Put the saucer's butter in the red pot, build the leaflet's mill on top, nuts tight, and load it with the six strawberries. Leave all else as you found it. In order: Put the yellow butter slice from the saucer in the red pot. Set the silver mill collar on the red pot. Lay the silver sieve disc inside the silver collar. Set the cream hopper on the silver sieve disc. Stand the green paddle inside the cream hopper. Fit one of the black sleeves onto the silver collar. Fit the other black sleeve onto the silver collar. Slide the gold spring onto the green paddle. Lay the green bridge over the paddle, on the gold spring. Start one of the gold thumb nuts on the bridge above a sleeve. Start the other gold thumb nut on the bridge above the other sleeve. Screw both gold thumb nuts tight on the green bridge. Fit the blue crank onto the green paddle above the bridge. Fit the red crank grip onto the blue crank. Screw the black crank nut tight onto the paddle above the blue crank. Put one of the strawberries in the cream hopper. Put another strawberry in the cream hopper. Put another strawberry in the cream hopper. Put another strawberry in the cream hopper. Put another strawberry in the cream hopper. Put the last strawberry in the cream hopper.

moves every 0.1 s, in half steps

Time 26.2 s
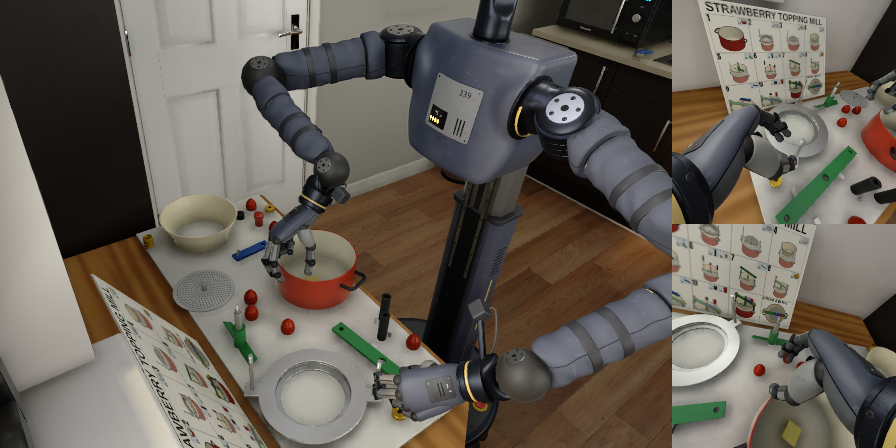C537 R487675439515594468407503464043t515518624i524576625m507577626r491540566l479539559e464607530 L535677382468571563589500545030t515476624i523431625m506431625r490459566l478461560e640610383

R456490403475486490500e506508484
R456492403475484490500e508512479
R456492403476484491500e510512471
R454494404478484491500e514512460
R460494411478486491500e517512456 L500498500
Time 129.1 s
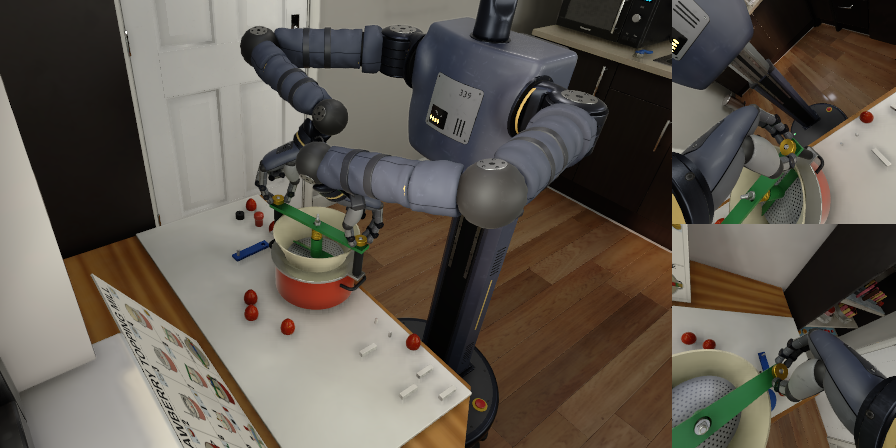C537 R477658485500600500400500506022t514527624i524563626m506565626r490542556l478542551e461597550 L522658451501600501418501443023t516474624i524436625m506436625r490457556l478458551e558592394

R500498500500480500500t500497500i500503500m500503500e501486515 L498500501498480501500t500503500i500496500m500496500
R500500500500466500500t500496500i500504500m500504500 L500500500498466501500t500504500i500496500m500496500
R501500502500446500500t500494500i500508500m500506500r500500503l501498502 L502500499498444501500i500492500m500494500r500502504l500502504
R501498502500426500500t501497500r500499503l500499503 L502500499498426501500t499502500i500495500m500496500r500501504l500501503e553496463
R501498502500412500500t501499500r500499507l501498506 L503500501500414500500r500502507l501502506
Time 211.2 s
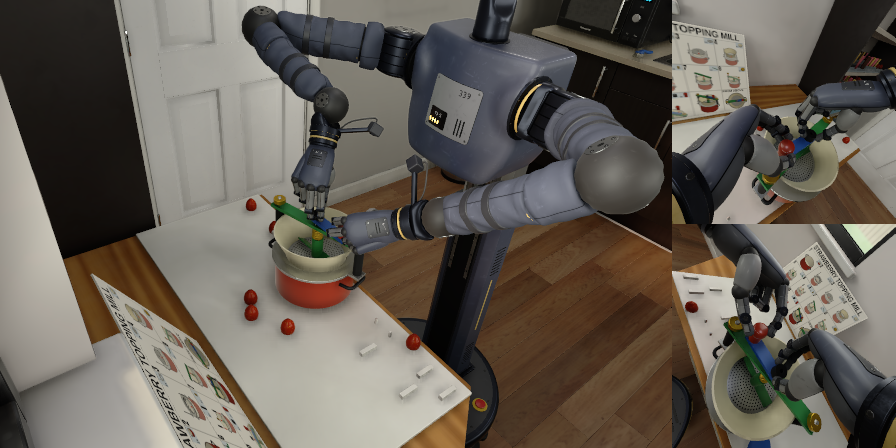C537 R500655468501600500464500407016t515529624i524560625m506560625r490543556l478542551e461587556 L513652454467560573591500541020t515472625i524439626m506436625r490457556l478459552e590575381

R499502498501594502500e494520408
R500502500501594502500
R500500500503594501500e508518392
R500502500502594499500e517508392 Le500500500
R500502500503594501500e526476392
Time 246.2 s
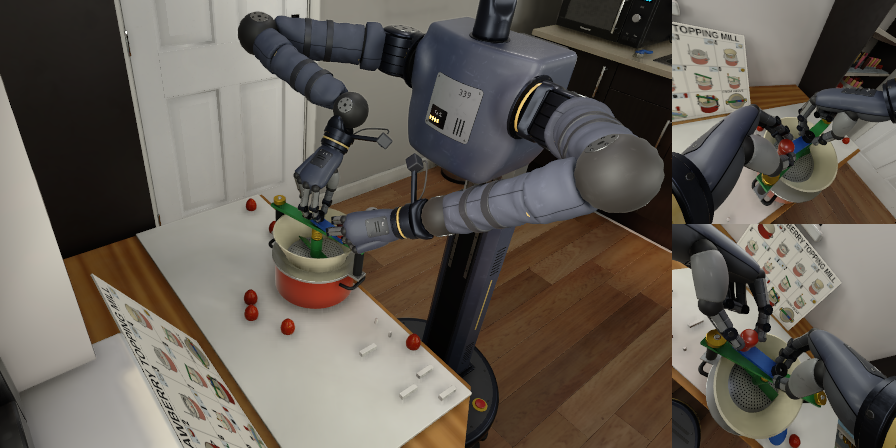C537 R500655468500600499432500427016t515532624i524562625m507563625r490543556l478542551e461587544 L513652454467560573591500541018t515471624i524439626m506436625r490457556l478458551e590574381

R500500500502574499500e511498411
R500500500503574501500
R500498500503574501500e519508418
R500500500500574500500e520486426 L502498499t502480494i497514494m500510496
R500500500500572500500e528462429
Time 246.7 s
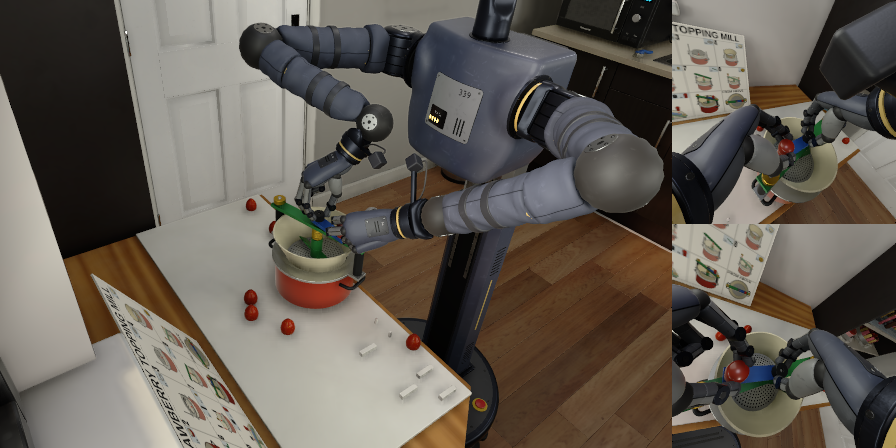C537 R500655468500600499401500486016t513531624i524562625m507563625r490543556l478542551e465587522 L513652454467560573591500541018t515471624i524439626m507436625r490457556l478458551e590574381

R501498502502572499500e532450436
R499498503502574499500t506520493e529460449
R498500501500574500500e521480461
R498498501500566500500t509520493
R502498499500548500500e499542489
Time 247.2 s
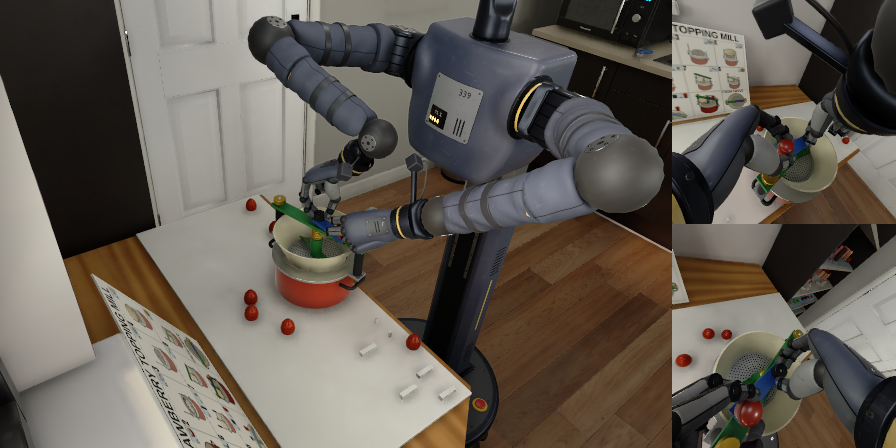C537 R500655468500600500412500548015t510531624i524561625m507562625r490543556l478542551e472580509 L513652454468560573591500541018t515471624i523439626m507436626r490457556l478458551e589574381

R500498500500530500500e489578505
R497500499500514500500t512520493
R498498501500506500500
R500498500
Rt513521493m499491497
Rt508512497i499496498m499495498
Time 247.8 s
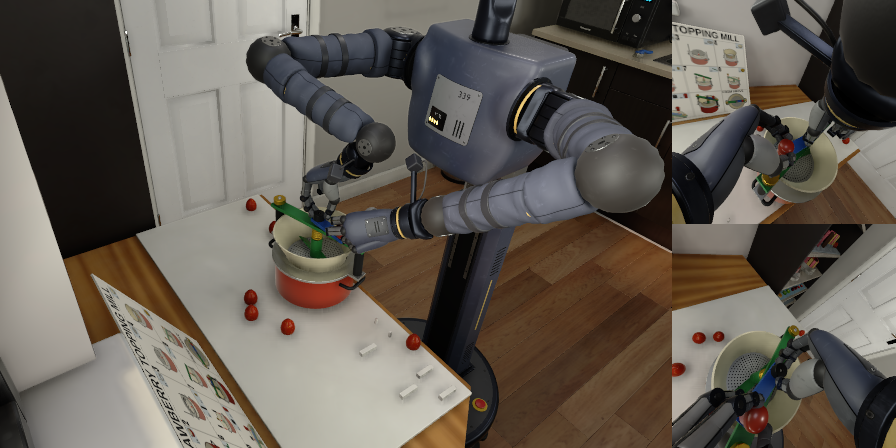C537 R500655468500600500417500556015t510531624i524561625m507562625r490543556l478542551e471590510 L513652454467560573591500541018t515471624i523439626m507436626r490457556l478458551e590574381

R500500500t501501500i500499500m500499500
Rt500499500i500501500m500501500
Rt500498500i500503500m500503500
R500498500t501497500i500504500m500504500
R500496500t502493500i500508500m500507500r500499502l500499501 L504498500500498500500
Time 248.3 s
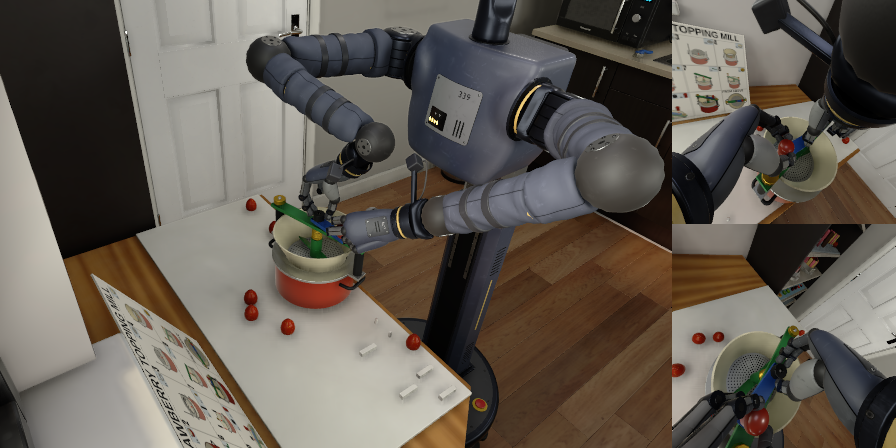C537 R500655468500600500417500556023t509528624i524565625m507566625r490543556l478542551e470590510 L513652454467560573591500541018t515471624i523439626m507436625r490457556l478458551e590574381

R502492499t505488500i500510501m500509500r500499504l500499503 L506496504500490500500
R502486499t505491500l501498506 L511496510501480502500
R503480501t503496500r500499506 L515494513501476502500
R503476501l500499502e499476503 L515494513500476500500
R502478499t501501500r500501503l500500502e504470498 L511496510500482500500
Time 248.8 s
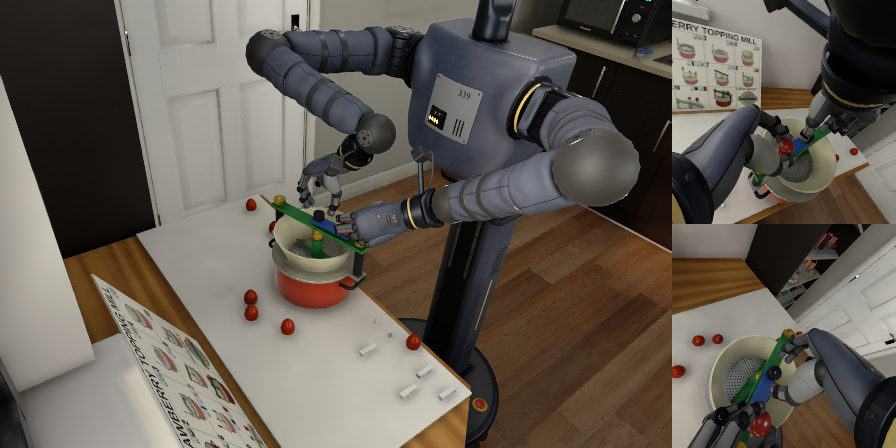C537 R500650468500600500417500556040t514519624i524574626m507574625r490541563l478539556e470587510 L515651457455560566582499557018t515471624i523439626m507436625r490457556l478458551e583574383

Rr500500502l501499502 L509496505498490501500
Rr500500502
R502498499l500500502 L503496496501500502500t501480493i498513495
Rl500500501
Rr500499501
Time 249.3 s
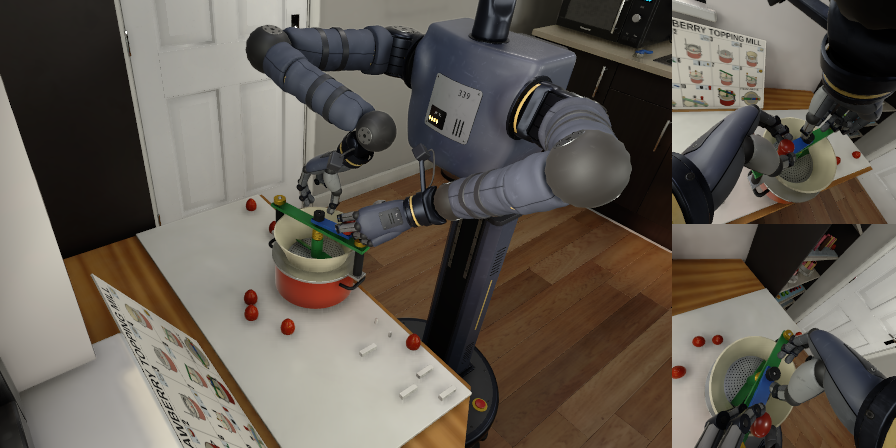C537 R500650468500600500417500556040t515519624i524574626m507574625r490540566l479539559e471585510 L515651457453560565581500559018t515471624i524439626m507436625r490457556l478458551e582575383

L504496498
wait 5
R504498500
hold
hold
hold
R499490498500492500500t500497500i500504500m500504500 L502498499t500489497i499507498m499505498
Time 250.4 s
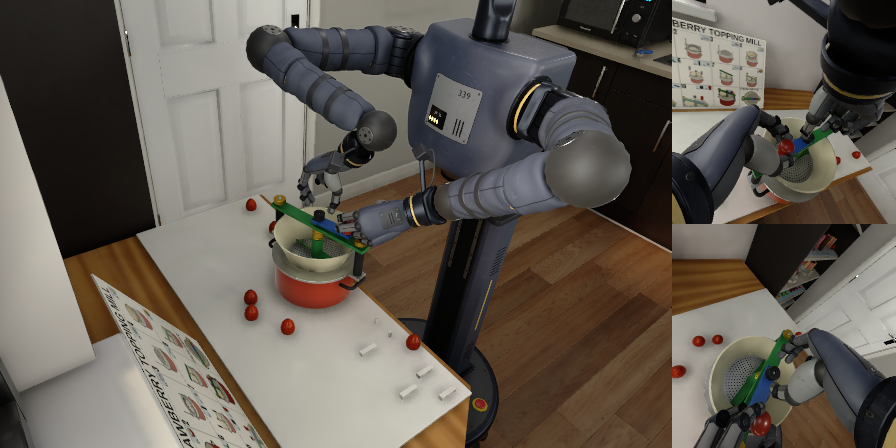C537 R500650468500600500417500556040t515519624i524574626m507574625r490540566l479539559e471585510 L515651457453560565581500559018t515471624i524439626m507436625r490457556l478458551e582575383

R495480498500486500500e500468509 Lt500499500i500501500m500501500
R483482497500486500500t500497500e502454513 Lt500501500i500499500m500499500
R470490492500486500500e501450517 Lt500502500i500497500m501497500
R444498485500482500500e501442526 L503496496t500503500i499497500m500496500
R420502481500480500500e498448534 L504494494t500507499i500491499m500493499r500501502l500501501
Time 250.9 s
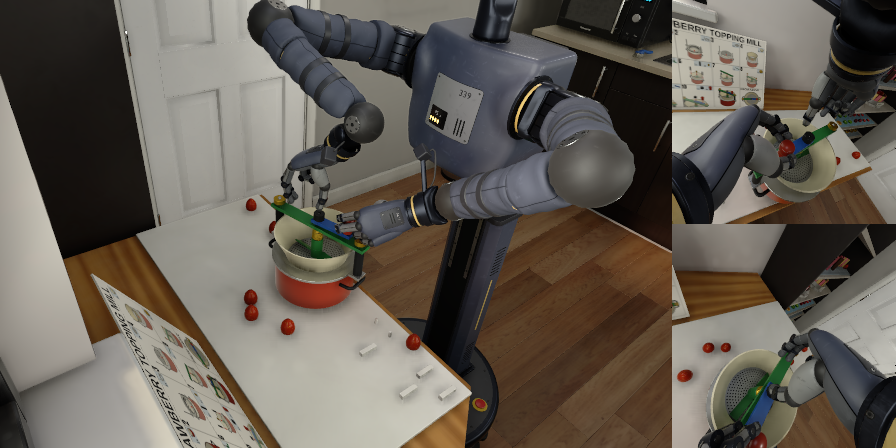C537 R491647465500600500409500542047t515516624i524578626m507578625r490540566l479539559e471573514 L516651456453560565581500559026t515474625i523435626m507432626r490457556l478458551e582574383

R406502479500478500500e490472540 L506490490500506500500t500512500i500486500m500488500l500501503
R401502478500476500500e485494543 L509486487500514500500t500509500m500491500r500502506l500501504
R405504483498474501500e484504545 L513480476500520500500i500493500r500501504l501502506e580486482
R417504493498472501500e479514550 L515474471499524498500e598494482
R439504511498470501500e479514559 L509472478496522497500r500500502l500500503
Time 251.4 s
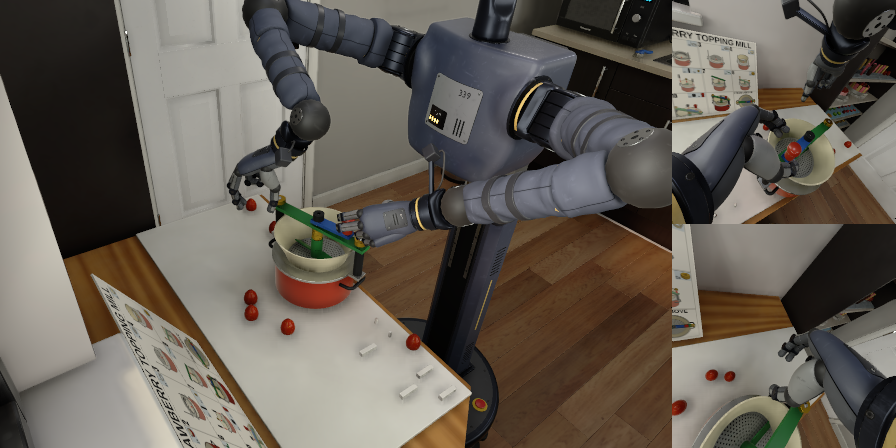C537 R466648461500600500402500520047t515516624i524578626m507578625r490540566l479539559e467571526 L519646451464561571589499546047t515484624i524422626m507422626r490459562l478461557e598571380

R461506534500470500500 L498476490493516499500r500500502l500500502
R482508560500468500500 L471486496488514497500
R499508576498464501500 L448496494483516497500r500500502
R511508583498464501500 L428508488479520497500r500500502
R517506587500464500500 L416518482476522496500l501500501e414466539
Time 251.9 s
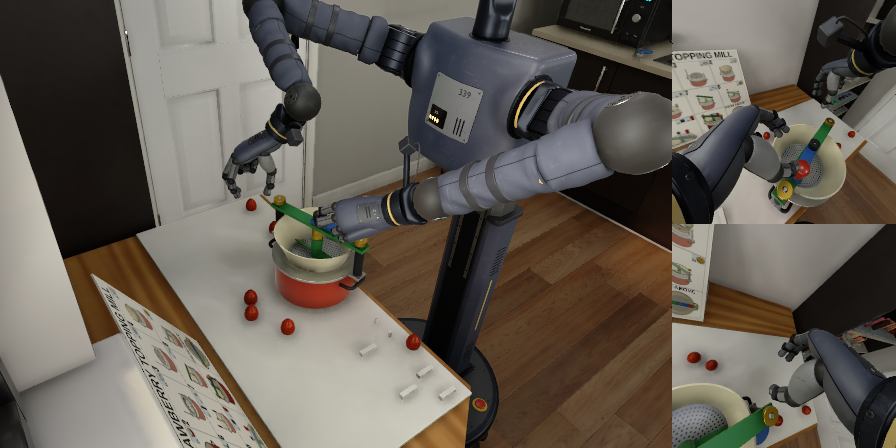C537 R464650479500600500401500487047t515516624i524578626m507578625r490540566l479539559e463572550 L508645448477572566595503530048t515485624i524422626m507422626r490459565l478460559e592562384

R519506586500464500500e513508620 L414524481473522495500r500501501e410474543
R520508584500464500500e521526627 L416526482472522498500r500501501e417490540
R517514578500464500500e529548630 L420530485472524498500
R515520568502464499500e537560620 L425536487472524498500
R513526556502464499500e543556608 L431542486473524499500
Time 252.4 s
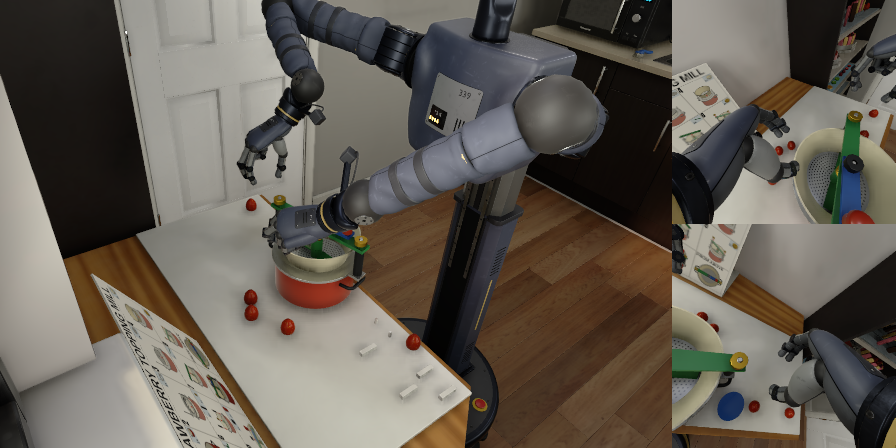C537 R469653500500600500411500454047t515516624i524578626m507578625r490540566l479539559e470581584 L486654443493587549600504506048t515485624i524422626m507422626r490460566l479460560e571562393

R511532546500464500500e549556594 L436546486474524501500
R509534538500464500500e550546582 L441550488472524502500
R507538534500464500500e551538569 L449556491472524502500e449546524
R506542531500462500500 L455560495472524502500e455554522
R504546527500462500500 L461566497472522502500e460562519
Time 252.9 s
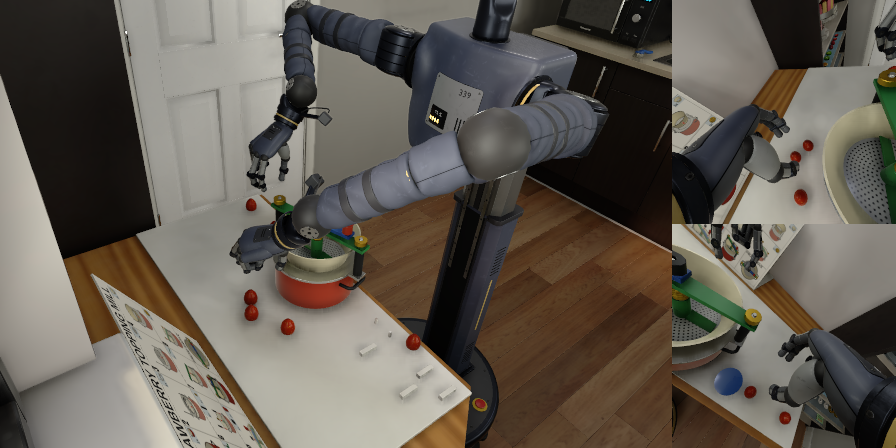C537 R471664510500600500432500427047t515516624i524578626m507578625r490540566l479539559e482593605 L472669440502597526598503482048t515485624i524422626m507422626r490460566l479460560e556576398

R503546521500464500500 L467570496473522504500e467564518
R503548516500464500500 L474576497474524506500e469570519
R504552513500464500500 L482576500476524505500e477568517
R504554513500462500500 L489572501478520506500e486566513
R502554510500462500500 L494554501483514506500e490546511
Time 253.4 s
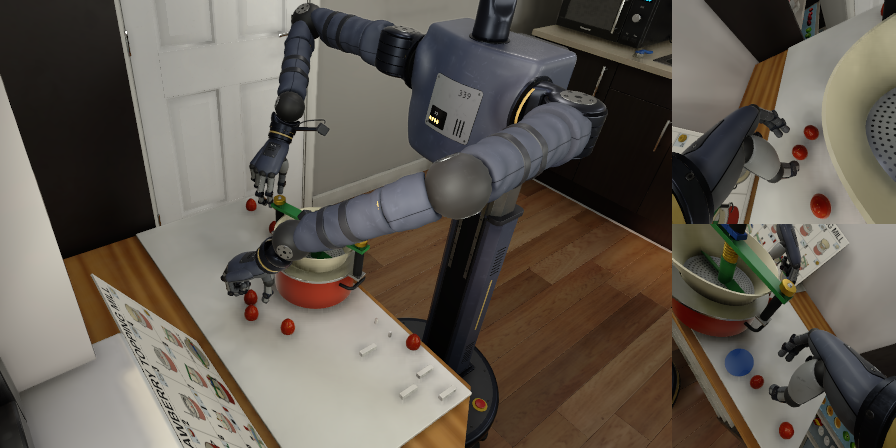C537 R472678514500600500461500408047t515516624i524578626m507578625r490540566l479539559e487596609 L467690439501600504593500462048t515485624i524422626m507422626r490460566l479460560e549595403

R502554508500464500500 L498534501490508502500
R502556504500464500500 L500516500496504502500
R502554504500466500500 L502504499498502501500
R501542502500472500500e489520485 Le501496502
R500528500500480500500e497524493 L500500500
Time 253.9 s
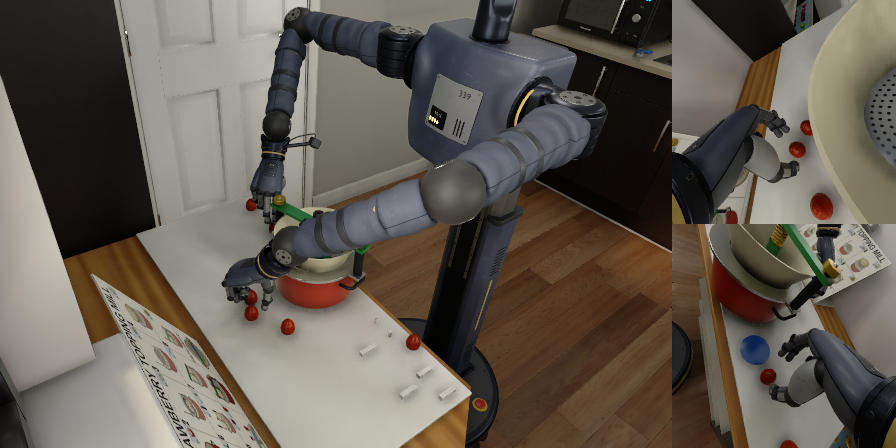C537 R472691515500600500490500401047t515516624i524578626m507578625r490540566l479539559e482597604 L467693438500600500591500459048t515485624i524422626m507422626r490460566l479460560e548598404

R501516502e496508497
hold
hold
hold
hold
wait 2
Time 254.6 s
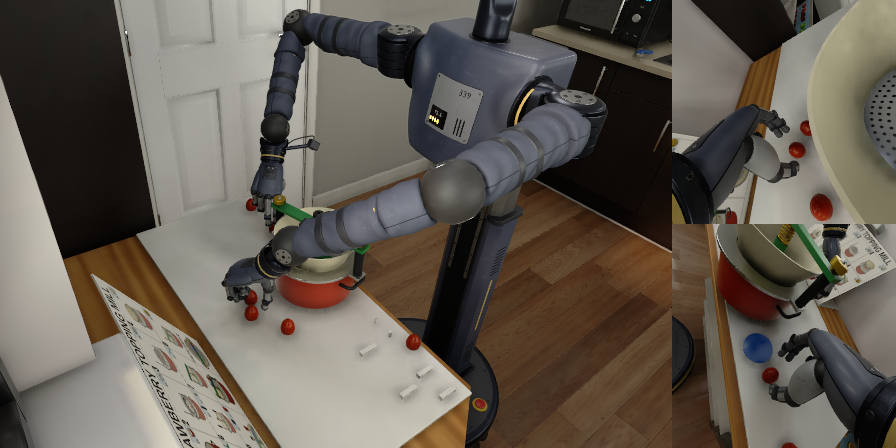C537 R472693515500600500492500400047t515516624i524578626m507578625r490540566l479539559e481598603 L467693439500600500591500459048t515485624i524422626m507422626r490460566l479460560e548598404

hold
R498500501
hold
hold
hold
L500506500t500495500i500506500m499506500e502510499
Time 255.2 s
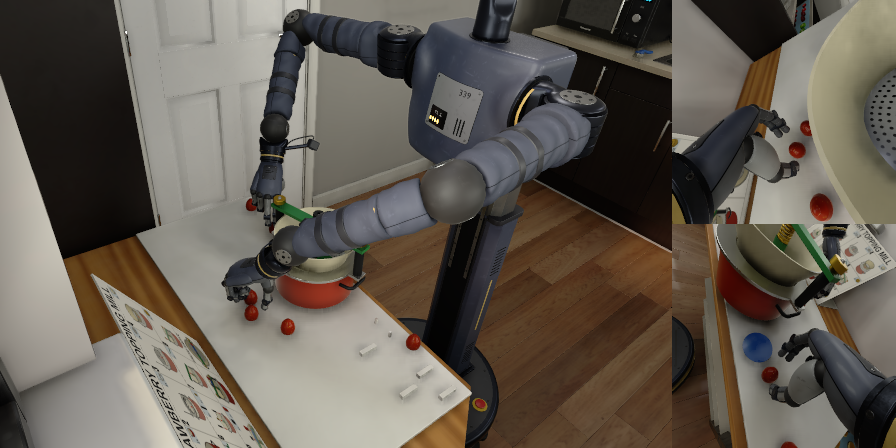C537 R472693515500600500492500400047t515516624i524578626m507578625r490540566l479539559e481598603 L467693439500600500591500459048t515484624i524422626m507422626r490460566l479460560e548598404

L500514500e504522498
L500526500t500495500i500506500e509540496
L500534500t500496500i500506500m500506500e508548498
L500530500t500496500i500506500m500505500e505538502
L499518498t500496500i500506500m500506500e505524502
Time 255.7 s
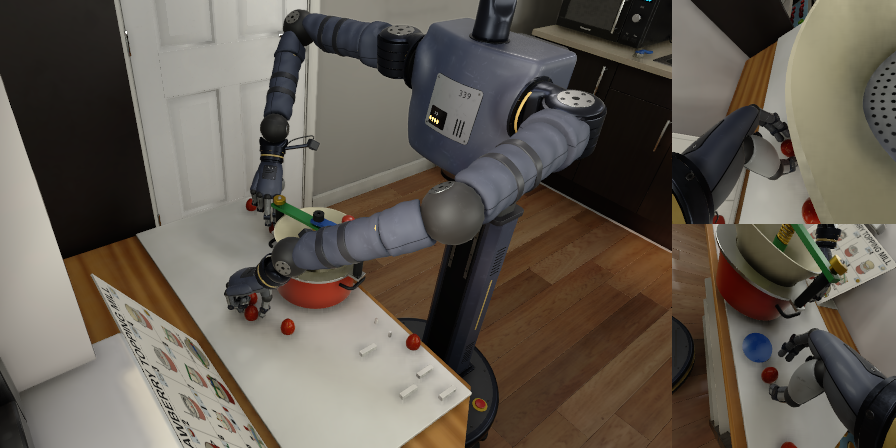C537 R472692515500600500492500400047t515516624i524578626m507578625r490540566l479539559e482599604 L466700439500600500591500459031t515477625i524432626m506432626r490460566l479460560e550607404

Lt500495500i500506500m500506500
L500504500t500495500i500506500m500506500
L500500500t500495500i500506500m500506500
Lt500497499i500502499m500501499
Lt500493498i499503498m500502498r500499498l500500498
L500498500i499502499r500500497
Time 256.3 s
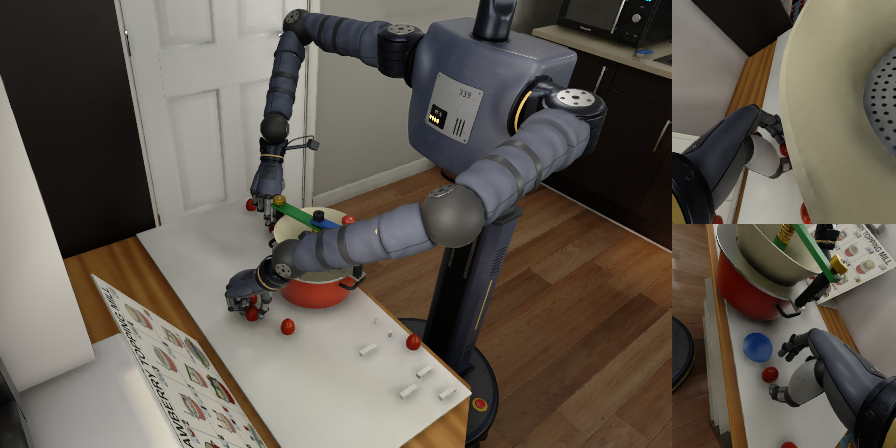C537 R472693515500600500492500400047t515516624i524578626m507578625r490540566l479539559e481598603 L466700439500600500591500459023t515475624i524437625m506436625r490460565l479460559e550609404

L500488500t500492498i499504499m500504499l500500497e506500493
L500472500t501493499r500500497e509496487
L503448501499504498500r500500497l500500498
L504422503497508495500l500500498
L510406506497508493500r500499498l500499498
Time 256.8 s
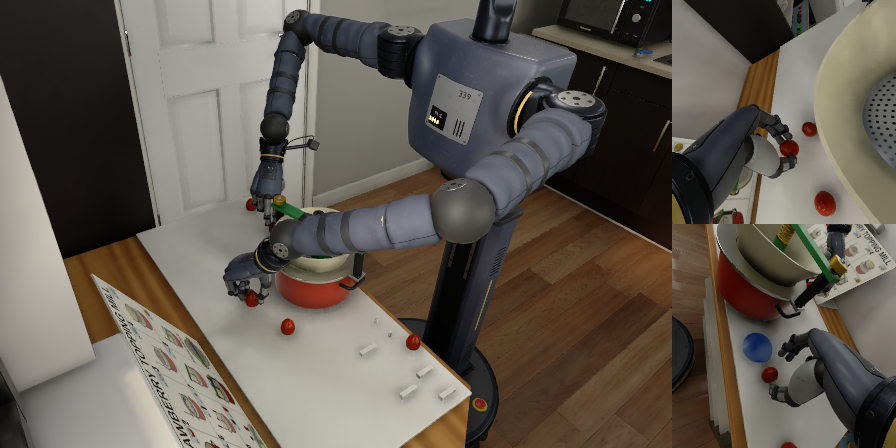C537 R472692515500600500492500400047t515516624i524578626m507578625r490540566l479539559e482599604 L467687439503600499590497456022t515474625i524437626m506437626r490460561l479460555e552604401

L519398511497510493500e509430482
L530398517497510493500e511420486
L542402524496512491500e519428484
L557414531496512491500e524434484
L568430536496512491500r499499499l500500499e523436489
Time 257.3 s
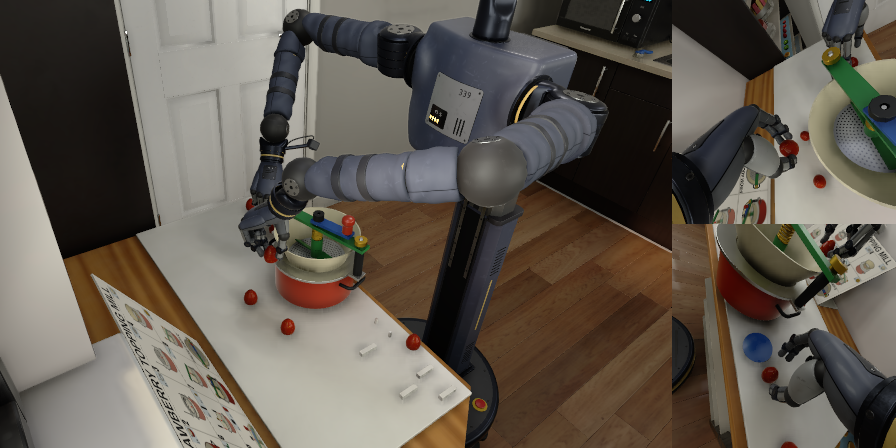C537 R472693515500600500492500400047t515516624i524578626m507578625r490540566l479539559e481598603 L478661445509599494584489447022t515474625i524437626m506437626r490459560l478459554e557585396

L580448542496512491500e526442490
L587464547496512491500e523450493
L578482543497508493500
L563498534497506495500
L542516522497506495500
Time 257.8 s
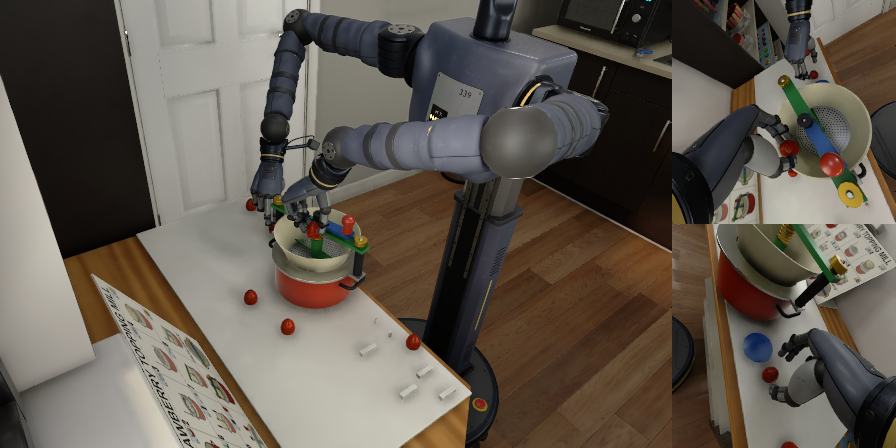C537 R472693515500600500492500400047t515516624i524578626m507578625r490540566l479539559e481598603 L498655456514598489579483441022t515474625i524437626m506437626r490458559l478459554e562572394

L521532512
L507548506
L503556501e485526505
L500558500e485528505
L500556500500502500500e482530509
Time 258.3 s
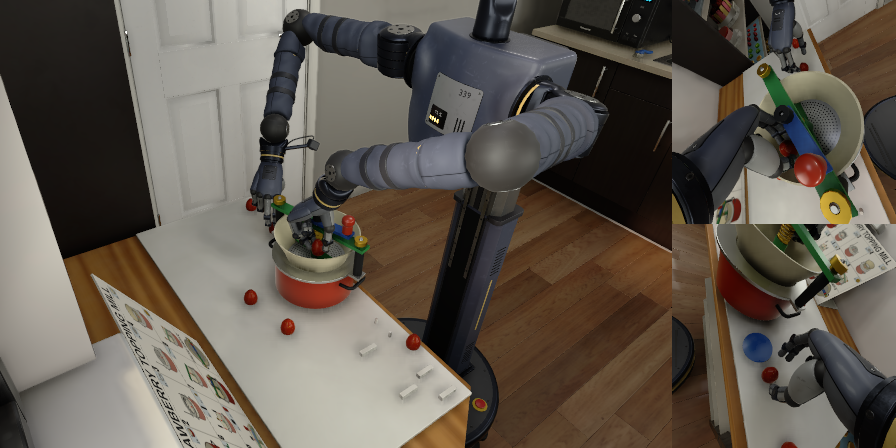C537 R472693515500600500492500400047t515516624i524578626m507578625r490540566l479539559e481598603 L500669457515598489578481440022t515474625i524437626m506437626r490458559l478459554e559578395

L500546500e486528507
L500534500500500500500
L500518500
hold
hold
R500506500t500505500i500495500m500496500 L502502499t500495499i500503499m500503499
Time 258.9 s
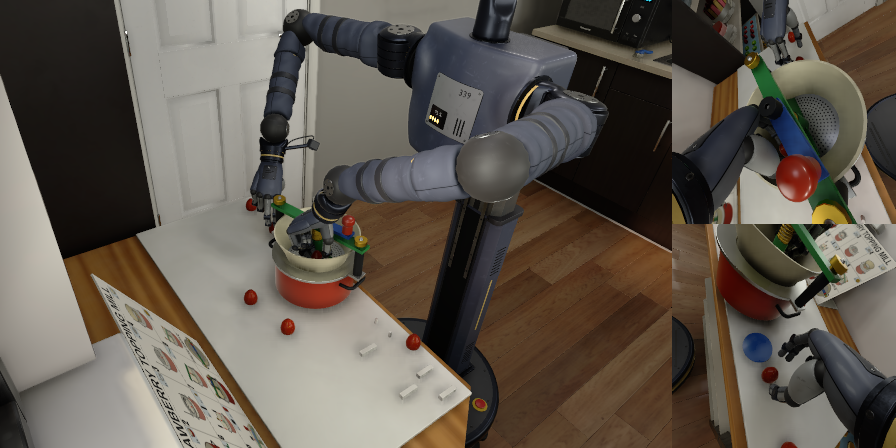C537 R472693515500600500492500400047t515516624i524578626m507578625r490540566l479539559e481598603 L500675457515598489578481440022t515474625i524437626m506437626r490458559l478459554e557583396

R500514500t500506500i500494500 Lt500498500i500501500m500501500
R500526500i500494500m500496500 Lt500501500i500499500m500499500
R500534500t500504500i500494500m500496500 L500498500t500502500i500497500m500498500
R501530502t500503500i500494500m500496500 L500496500t500503500i500496500m500496500
R503520501t500503500i500494499m500496500 L500492500t500504500i500496500m500496500
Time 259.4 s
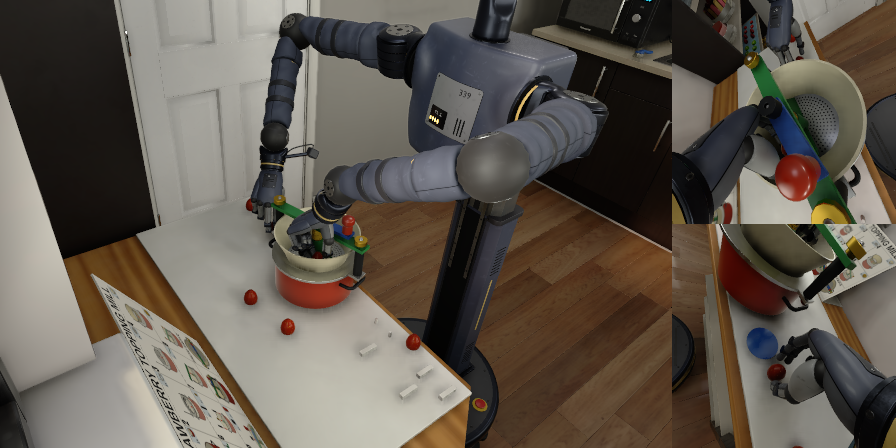C537 R472699515500600500492500400032t515523624i524569626m507571625r490540566l479539559e479601600 L500675457515598489578481440027t515477625i524435626m506435626r490458559l478459554e557583396

Rt500504500i500494499m500496500 L501484502t500501500i500495500m500495500r500500502l500500502
R500502500t500504500i500495500m500496500 L501474502r500500503
Rt500504500m500496500 L500454500t500498500r500499503
Rt500499500i499501500m500496500 L500436500r500500502l500500502
Rm500496500 L502430499r500500502
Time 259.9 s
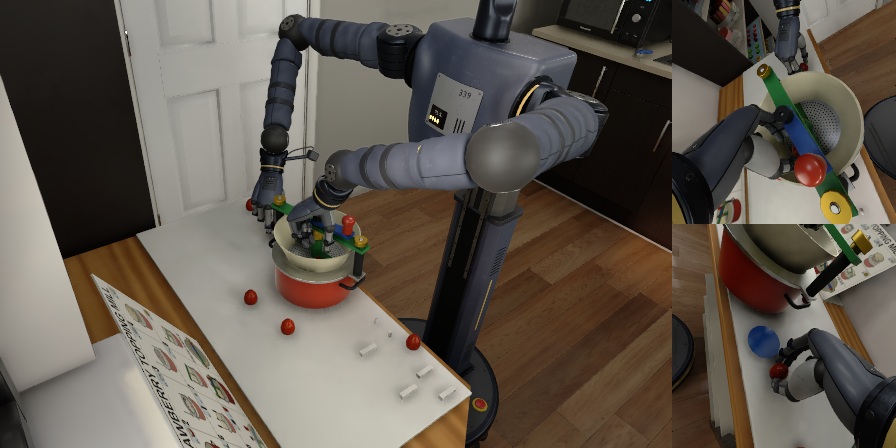C537 R472700515500600500492500400024t515526625i524564626m507566625r490540566l479539559e479601600 L500665457515598489578481440033t515477625i524430626m506430626r490458562l478459556e560577395

R500498500m500496500 L498434496500502500500r500500502e518462496
R500488500500498500500t500505499i500497500m499500500 L494454487501504502500r500500502l501500501
R500472500501496502500t500508499r500501498l500501498 L488476475504506503500l501500501
R501448497503490501500r500500497l501501498e517488523 L479496457504510503500r500501501
R501424493504482500500t500505499i500497499m500498499l501501498 L471508439504512505500r500501501l500501501
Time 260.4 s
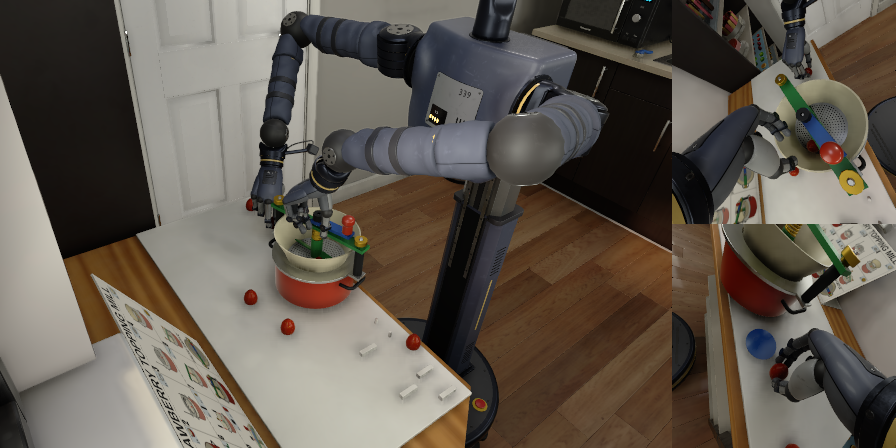C537 R471694515500600501496501400022t515527624i524564626m506566626r490541564l478539558e481599602 L497655451512599489575484436032t515477625i524430626m506430626r490458565l478459558e565575392

R506406488504474500500r500500497l500501498 L468528429507514506500
R507394483504470500500m500497499 L467546425508518507500r500501501
R509392473507468501500t501504499r500501498l500500498 L469566435508520507500l501500501
R511396464507468501500t501505499r500501498 L475580448508520507500l501500501e500578496
R515404453507466501500t501506499i499497499e468480460 L482590462506518508500
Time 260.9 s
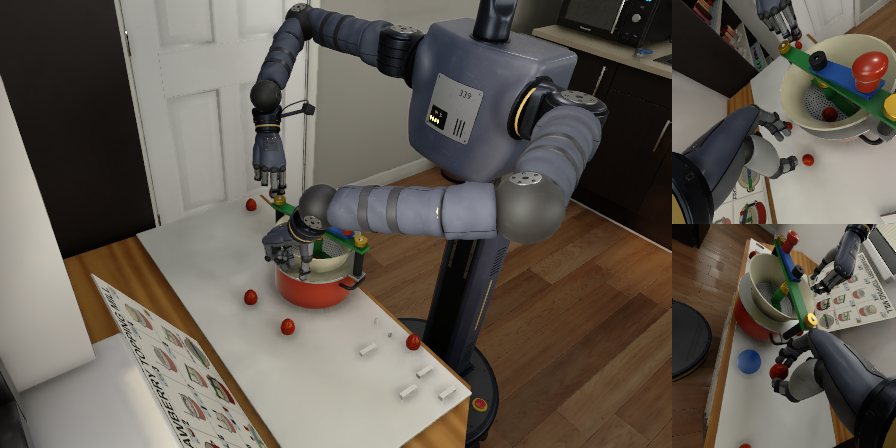C537 R474667510497600505523506403022t515527624i524563625m506565625r490541561l478540555e482595604 L489669434506600495564493424032t515477625i524430626m506430626r490460566l479460559e569594387

R521410441507464501500r500501498l500501499e452468441 L488592475505518506500
R525422426507464501500e442466419 L493586486505516506500
R528438416507464501500e440470402 L498580492504512505500
R530452406506466504500e444466387 L500554496504508505500
R534468400506470504500 L501534497502506504500
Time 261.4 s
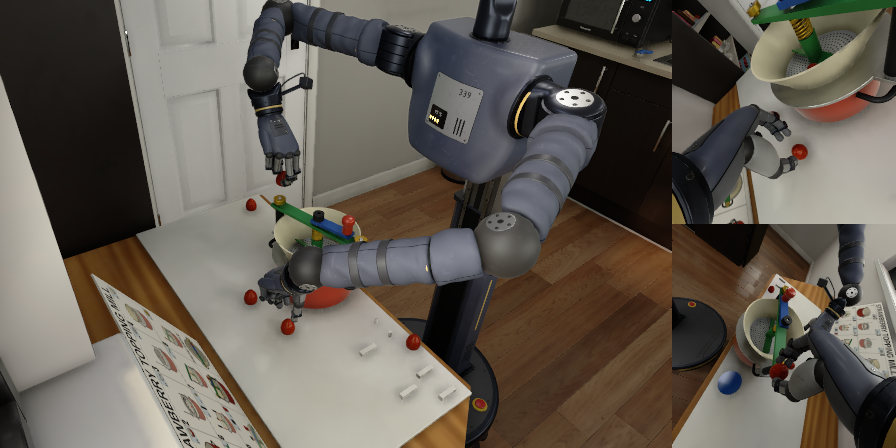C537 R480647490492599510554513417021t515527624i524563625m506565625r490542559l478541554e468586581 L487691430501600500554500416032t515477625i524430626m506430626r490460566l479460559e567612390

R535484401505472502500 L500514500
R532498409504474503500 L501504502
R526520428502476504500
R519540447502478504500e491512425
R511560468501478502500e495520447
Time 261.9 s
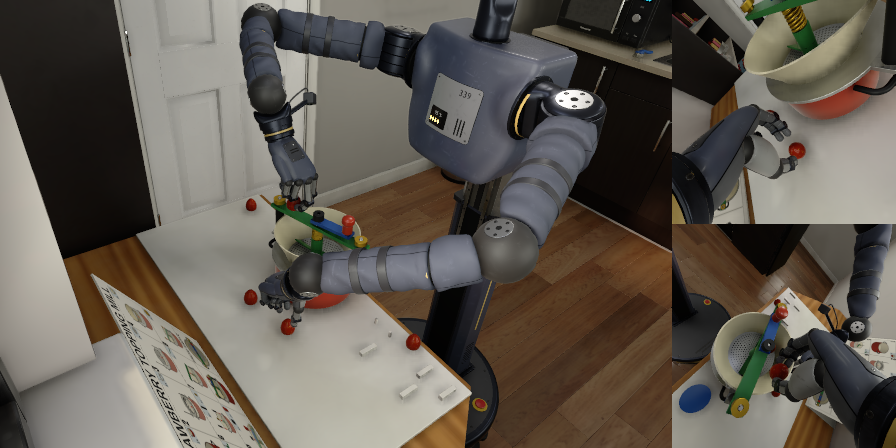C537 R488650468487598512572518433021t515527624i524563625m506565625r490542559l478541554e461585553 L487693430500600500553500415032t515477625i524430626m506430626r490460566l479460559e568613391

R506570484501480502500
R503570496
R502562499
R500558500500500500500
R500556500
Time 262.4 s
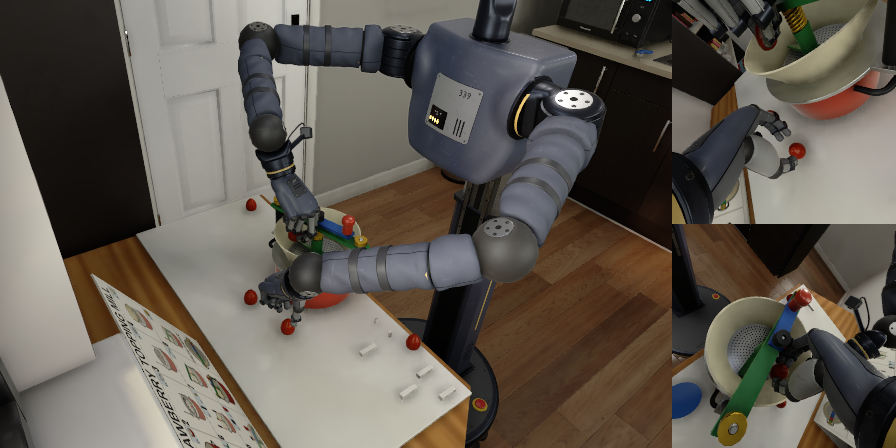C537 R489667465485598512577519440021t515527624i524563625m506565625r490542559l478541554e461594546 L487693430500600500553500415032t515477625i524430626m506430626r490460566l479460559e568613391

R500546500e500518496
R500534500e500508496
R500518500
L500498500
hold
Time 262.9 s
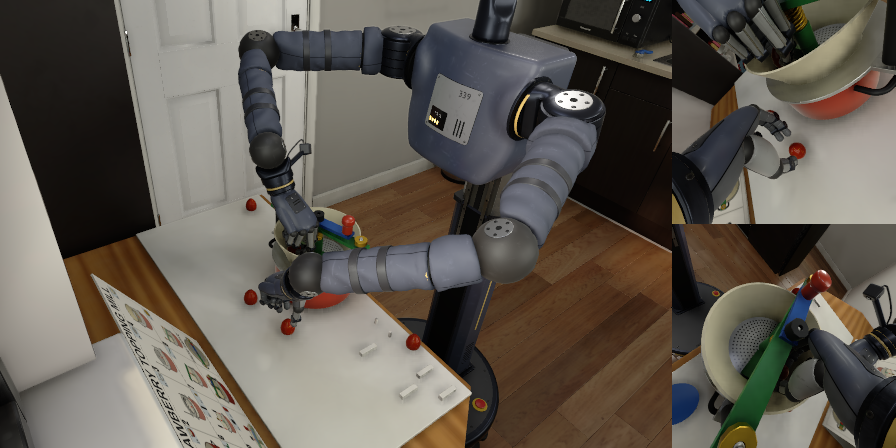C537 R489675465485598512577519440021t515527624i524563625m506565625r490542559l478541554e461597545 L487692430500600500553500415032t515477625i524430626m506430626r490460566l479460559e568614391

hold
L500508500t500503500i500497500m500497500
L500516500t500504500i500496500m500496500
L500526500
L500532500
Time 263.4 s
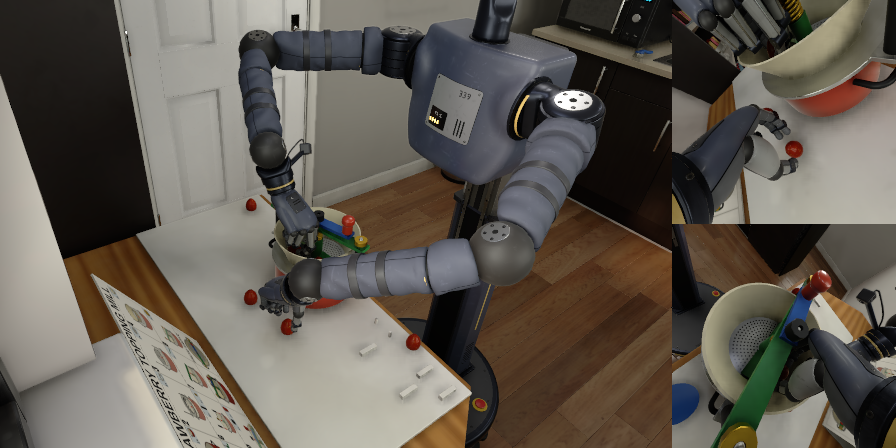C537 R489675465485598512577519440021t515527624i524563625m506565625r490542559l478541554e461597545 L487697430500600500553500415039t515480625i524426626m506426626r490460566l479460559e567616391

L500528500
L500516500
L500506500
hold
hold
Rt500504499 L500502500t500494500i500505500m500505500
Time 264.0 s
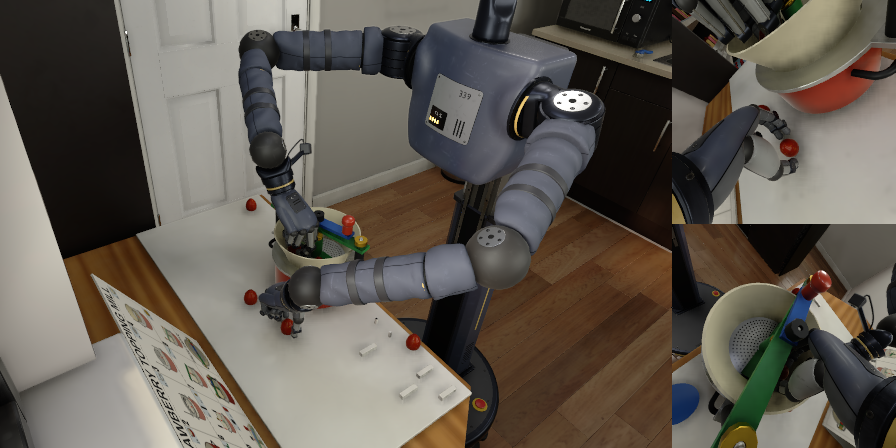C537 R489675465485598512577519440021t515527624i524563625m506565625r490542559l478541554e461597545 L487700430500600500553500415040t515480625i524426626m506426626r490460566l479460559e567619393

R500502500t500501500i500499500m500499500 Lt500493500i500506500m500506500
Rt500499500i500501500m500501500 L500502500t500493500i500506500m500506500
Rt500498500i500502500m500502500 Lt500494500i500506500m500506500
R501496502t500497500i500504500m500504500 Lt500495500i500506500m500506500
R501492502t500497500m500504500 Lt500498500i500506500m500506500
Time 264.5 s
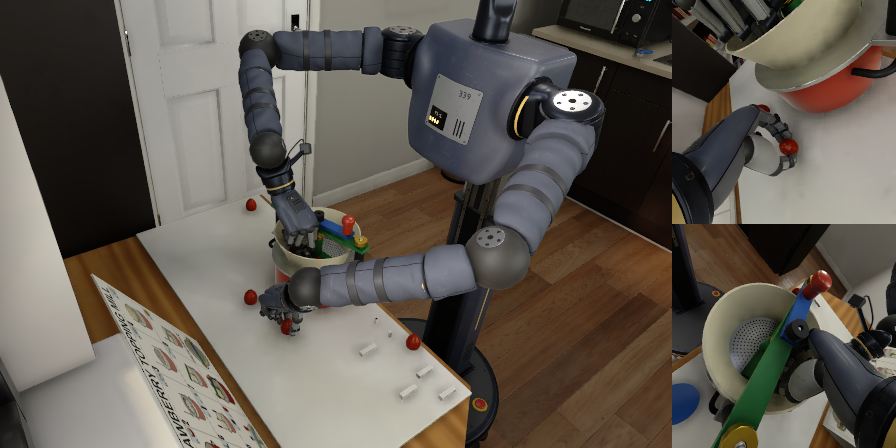C537 R489675466485598512577519440027t514524624i524566625m506568625r490542559l478541554e461597545 L487700430500600500553500415024t515473625i524434626m506434626r490460566l479460559e567619393

R500484500t500498500i500504500r500500502l500500502 Lt500496498i499502499m500502498
R500472500i500503500r500498503l501498503 Lt500492498i499502499m500502498r500500497l500500498
R500452500r500498504l501499504 Lt501491498
R500432500r500499504l501499503 L500498500i500503499m500504499r500500497l500500497
R501420502t501500500i500501500r500500502l500500502e501460511 L501488502i500504499r500500497
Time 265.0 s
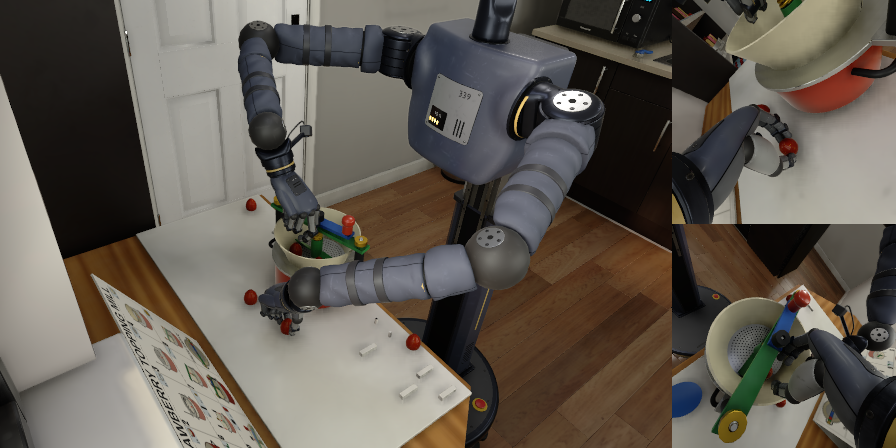C537 R489663466485598512577519440031t514523624i524569625m506570625r490540564l479539558e461593547 L487700430500600500553500415023t515472625i524434626m506434626r490460563l478460557e567619393

R498420505497502499500r500500502l500500502e501460521 L501472502500498500500l501499498
R492434515496506497500r500500502e502472532 L501448502500494500500
R485452529498508496500e503486543 L502428504500492500500r500499498l500499498
R473464550497508495500e506494564 L502408508500490500500
R466474567496508495500e512496585 L504398513500488500500
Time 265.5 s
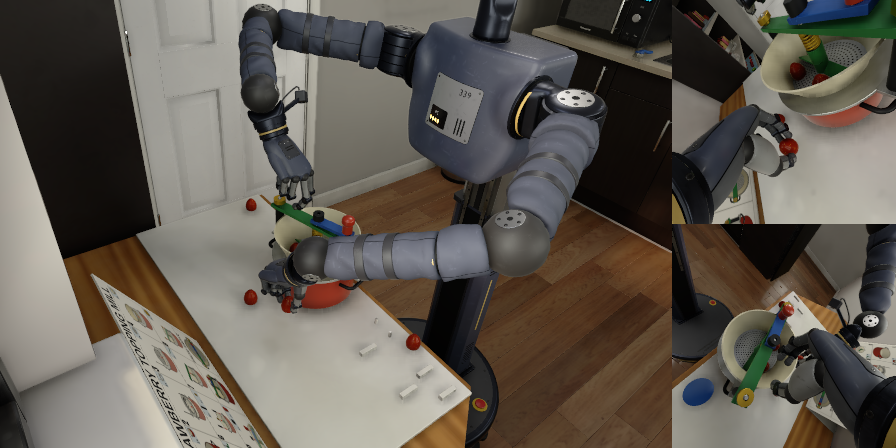C537 R484648474489599510574515435032t515523624i524570625m506570625r490540566l479539560e461586558 L487682431500600500559500419022t515472625i524435625m506434626r490459560l478459554e569608388

R458476580496510495500 L505394524500486500500
R455476588496510495500 L509398533500484500500
R454476590496510495500 L513406547500484500500
R454476590496510495500 L516416561500484500500e497416504
R454474589495510494500 L517432574500484500500e484412517
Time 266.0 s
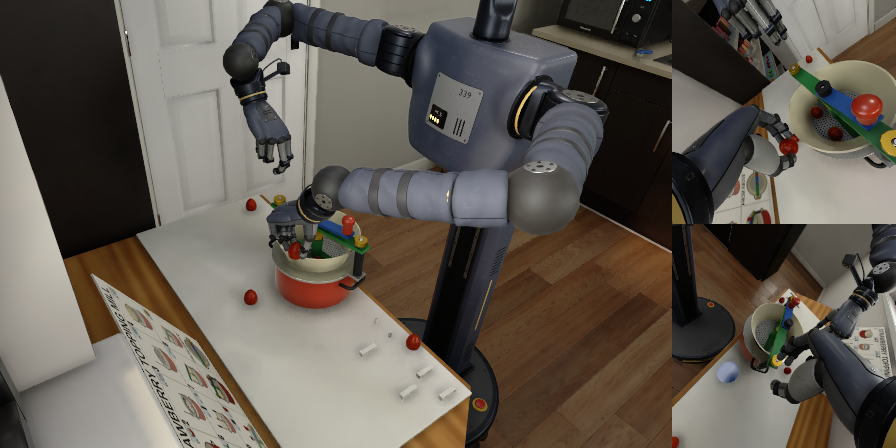C537 R472641497494600505568508427032t515523624i524570625m506570625r490540566l479540560e469588585 L490656443499600499570501429022t515472625i524435625m506435626r490459560l478459554e571588386

R452474589496510495500 L521452581500486500500
R452476589497510495500 L519476573499488498500
R453474587496510495500 L513496556500490500500
R458478580496508495500 L508524536500492500500
R464480568497508495500 L506544522502492499500
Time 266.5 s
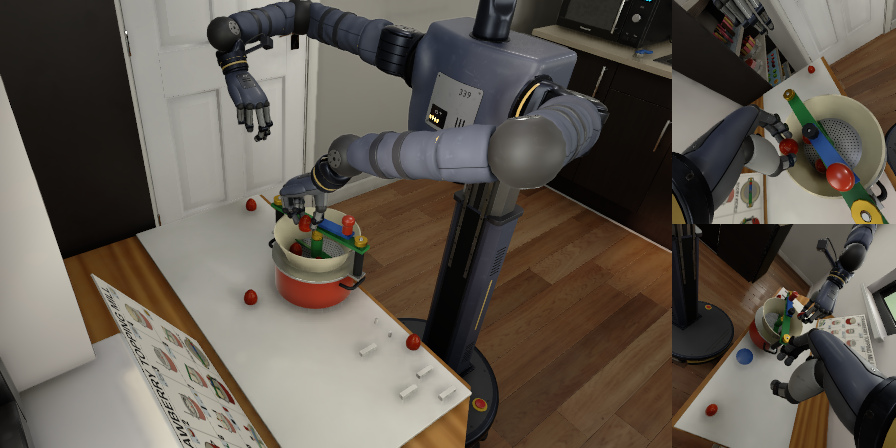C537 R460635520499600500562501421032t515523624i524570625m506570625r490540566l479540560e481591603 L494655459499600498577500436022t515472625i524435625m506435626r490459560l478459554e565575392

R474486548 L502554510e480518509
R485492529499504498500 L501558502500498500500
R493496512 L499558498
L502556499
L501546497
